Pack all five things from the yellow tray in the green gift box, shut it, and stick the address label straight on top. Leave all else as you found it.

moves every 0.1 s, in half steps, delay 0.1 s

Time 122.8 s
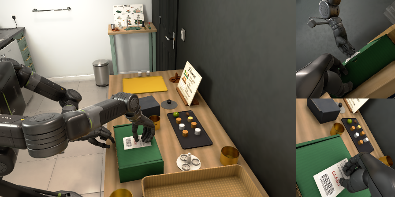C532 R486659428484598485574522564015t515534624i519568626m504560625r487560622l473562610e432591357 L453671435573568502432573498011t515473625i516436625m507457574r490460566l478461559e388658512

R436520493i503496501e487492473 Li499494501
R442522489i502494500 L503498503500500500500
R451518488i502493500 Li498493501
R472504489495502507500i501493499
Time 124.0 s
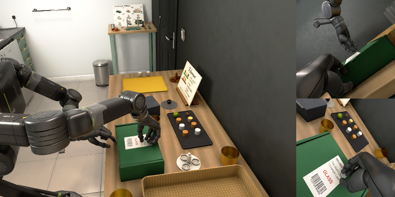C532 R494657425478597487581525552010t515534624i521559625m504560625r487560622l473562610e434591360 L454671435573568502432573498013t515473625i514431626m507457574r490460566l478461559e388658513

R500514500
R480510497e495494490 Li500500499
R460508491 Li500502500
R449508489i500503501 Li500503500
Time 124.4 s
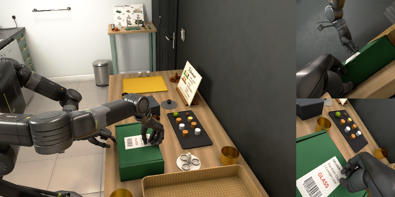C532 R496659425480597487582524552009t515534624i521557624m504559625r487560622l473562610e434592361 L454670435573568502432573498014t515473625i515431626m507457574r490460566l478461559e388658512

R445508488
R442508489
R440508488i500504502m500500501
R442508489
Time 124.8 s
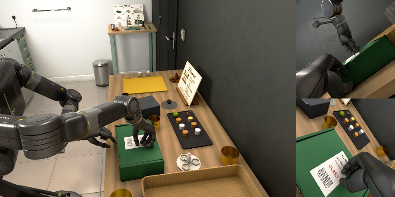C532 R487660423480597487582523552009t515534624i521558625m504559625r487560622l473562610e431590354 L454671435573568502432573498012t515473625i515433626m507457574r490460566l478461559e388658512

R443508487m500500501
R445510488i500504501
R452510490
R466510494m500500499
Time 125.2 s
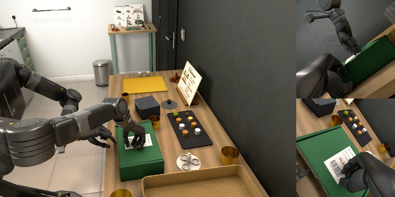C532 R477660421480597488582523552010t515534624i521559626m504559626r487560622l473562610e428589348 L454671435573568502432573498012t515473625i515434626m507457574r490460566l478461559e388658512

hold
hold
hold
Ri501503501
L497498501
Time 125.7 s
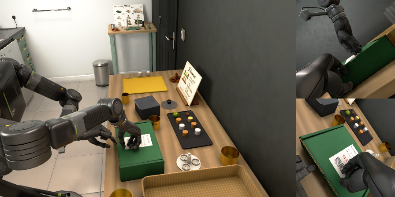C532 R474660420480597488582523552010t515534624i521559625m504559625r487560622l473562610e427588346 L454671435573568502432573498012t515473625i515434626m507457574r490460566l478461559e388658513

L496498500
L494498498
hold
hold
hold
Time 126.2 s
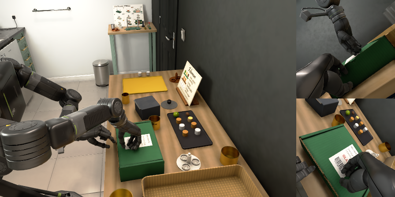C532 R474660420480597488582523552010t515534624i521559625m504559625r487560622l473562610e427588346 L453671435573568502432573498012t515473625i515434626m507457574r490460566l478461559e388658512

R492490499t500494500i501510501m500506500r500506500l500506500e497488501 L483496500t500505500i500496500
R491468496t500488500i501517500m500512500r500510500l500512500 L470490501t500510500i500490500
R492442482t500484500i500523499m500516500r500515500l500512500 L463474518499504502500t500512500i500488500
R492426465498502499500t500485500i499513499m500515500l500513500 L470456540500506504500
R492422443496504499500i499505500r500510500l500510499 L476442564500506506500e497470570
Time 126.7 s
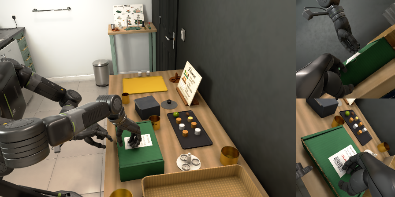C532 R473654419479597487582525552034t515524624i522575626m504570625r487569622l473572610e425586345 L449669435573569501431573499025t515481625i515425626m507457574r490460566l478461559e387659514

R491426428i500498500 L480434580500506506500e494460583
R493430418496504500500i500498500 L483432585500504506500e491456586
R492432414496504500500 L482434581500504506500e487458580
R491430417494504500500 L482444564e487464562
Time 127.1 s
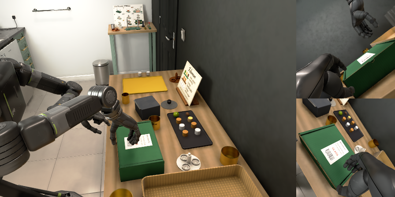C532 R472640405480597485583525550050t515515624i521580625m504580625r487579622l473582609e417583335 L445657450570572498428570502031t515485625i515421626m507457574r490460566l478461559e386652530

R490432426 L482458547
R492442443 L488478525
R494456459498500499500 L494492511
R497476480
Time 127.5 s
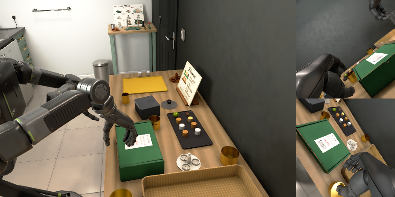C532 R470627390480597484584526548050t515514624i521579625m504580625r487579622l473582609e409582327 L442648460568573497427568502031t515485625i515421626m507457574r490460566l478461559e384647539

R498490495
hold
hold
hold
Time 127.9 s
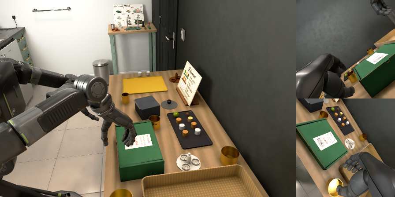C532 R470624387480597483584526548050t515514624i521579625m504580625r487579622l473582609e407582326 L442648460568573498427569502031t515485625i515421626m507457574r490460566l478461559e384647539

R497498501
hold
hold
hold
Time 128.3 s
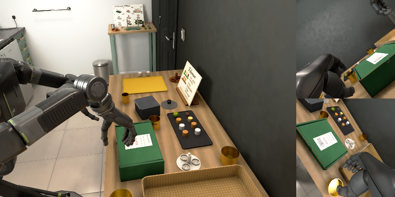C532 R470624387480596483584526548050t515514624i521579625m504580625r487579622l473582609e407582326 L442648460568573498427569502031t515485625i515421626m507457574r490460566l478461559e384647539

hold
hold
hold
hold
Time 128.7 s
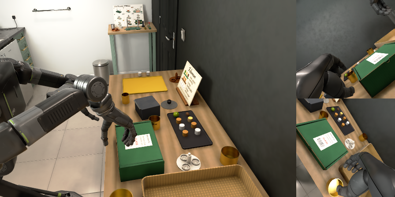C532 R470624387480596483584526548050t515514624i521579625m504580625r487579622l473582609e407582326 L442648460568573498427569502031t515485625i515421626m507457574r490460566l478461559e384647539

done
